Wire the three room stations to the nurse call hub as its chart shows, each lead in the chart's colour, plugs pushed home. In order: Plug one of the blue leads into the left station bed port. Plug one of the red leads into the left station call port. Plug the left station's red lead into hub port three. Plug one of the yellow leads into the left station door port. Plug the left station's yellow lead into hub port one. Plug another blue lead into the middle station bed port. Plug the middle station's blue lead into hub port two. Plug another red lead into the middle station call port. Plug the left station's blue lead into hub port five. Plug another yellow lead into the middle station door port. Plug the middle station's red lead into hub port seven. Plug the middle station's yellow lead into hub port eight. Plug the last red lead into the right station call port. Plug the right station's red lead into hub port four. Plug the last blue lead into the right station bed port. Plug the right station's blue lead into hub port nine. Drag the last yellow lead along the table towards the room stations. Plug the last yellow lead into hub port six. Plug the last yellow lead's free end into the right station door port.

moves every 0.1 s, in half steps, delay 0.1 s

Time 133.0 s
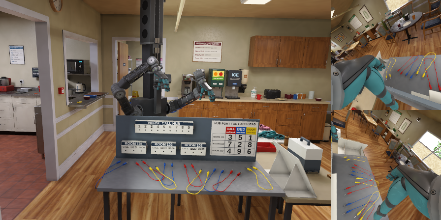C511 R500549700500600499566499425096t515488623i521606624m504606625r487607622e413558723 L588573737500600500434500575096t515512623i521394624m504394625r487393622e586571832

hold
R500498500 L500498500
R500492500e500492500 L500492500e500492500
R500484500e500484500 L500484500e500484500
R500476500e498476499 L500476500e500476500
R500470500e498470499 L500470500e500470500
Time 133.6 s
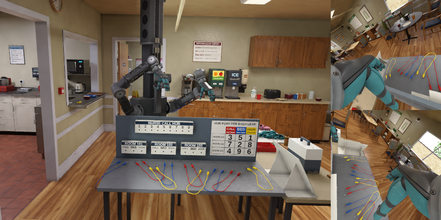C511 R500547700500600499566499425096t515488623i521606624m504606625r487607622e413556723 L588572737500600500434500575096t515512623i521394624m504394625r487393622e586570832

R500462500e500462500 L500462500e500462500
R500456500e502456501 L500456500e498456499
R500450500e503452503 L500448500e497452497
R500448500e504452501 L500448500e497452497
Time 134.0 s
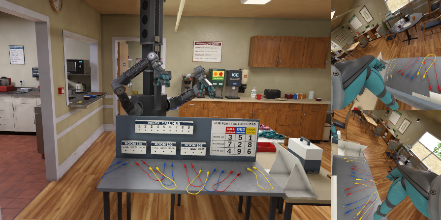C511 R500540700500600499566499425096t515488623i521606624m504606625r487607622e414549723 L588564737500600500434500575096t515512623i521394624m504394625r487393622e586563832

R500450500e503454500 L500450500e498454499
R500452500e502454501 L500454500e498454499
R500454500e502454501 L500454500e498454499
R500456500e500456500 L500456500e500456500
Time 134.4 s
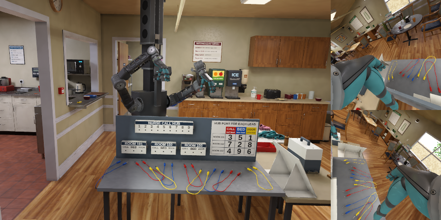C511 R500529700500600499566499425096t515488623i521606624m504606625r487607622e414539724 L588554737500600500434500575096t515512623i521394624m504394625r487393622e586553832

R500460500e498458499 L500458500e502458501
R500458500e500456500 L500458500e500458500
R500458500e500458500 L500458500e500458500
R500458500e500458500 L500458500e500458500
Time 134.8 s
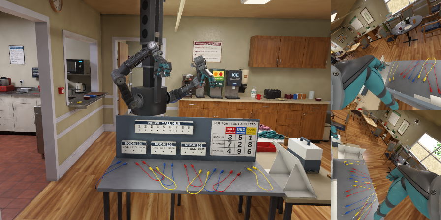C511 R500521700500600499566499425096t515488623i521606624m504606625r487607622e414530724 L588545737500600500434500575096t515512623i521394624m504394625r487393622e586544832

R500460500e498458499 L500460500e502458501
R500456500e500456500 L500456500e500456500
R500456500e500456500 L500456500e500456500
R500458500e500456500 L500458500e500456500
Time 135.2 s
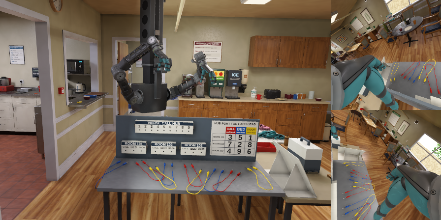C511 R500512700500600499566499425096t515488623i521606624m504606625r487607622e414522724 L588536737500600500434500575096t515512623i521394624m504394625r487393622e586535832

R500456500e500456500 L500456500e500456500
R500456500e500456500 L500456500e500456500
R500456500e500456500 L500456500e500456500
R500456500e500456500 L500456500e500456500
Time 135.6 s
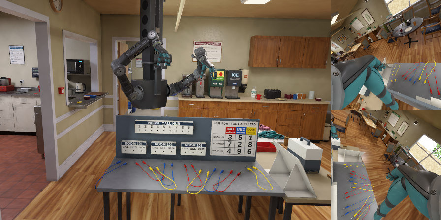C511 R500503700500600499566499425096t515488623i521606624m504606625r487607622e414513724 L588527737500600500434500575096t515512623i521394624m504394625r487393622e586526832

R500456500e500456500 L500456500e500456500
R500456500e500456500 L500456500e500456500
R500458500e500458500 L500458500e500458500
R500460500e500458500 L500460500e500458500
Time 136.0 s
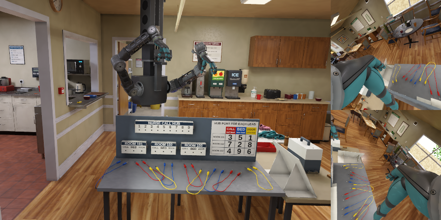C511 R500494700500600499566499425096t515488623i521606624m504606625r487607622e414504724 L588518737500600500434500575096t515512623i521394624m504394625r487393622e586517832

R500458500e500458500 L500458500e500458500
R500456500e500458500 L500458500e500458500
R500456500e500458500 L500456500e500458500
R500460500e500458500 L500460500e500458500
